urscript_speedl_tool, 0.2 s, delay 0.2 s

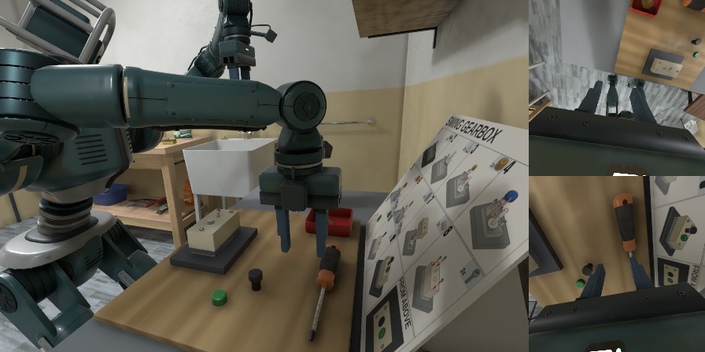R 47 216 372, 2 100 3, 93 -1 -36, 44. L -57 -20 725, 0 100 0, -35 0 -94, 50. Base. Camera 1159, -2 26 96, 100 6 0

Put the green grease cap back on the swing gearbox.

speedl(in_tool([-0.094, -0.176, 0.000, 0.03, -0.08, 0.00]), a=5) # right
rq_move(153) # right
speedl(in_tool([0.000, 0.000, 0.000, 0.00, 0.00, 0.00]), a=5) # left
rq_move(140) # left
set_base([0.000, 0.000, 0.00])
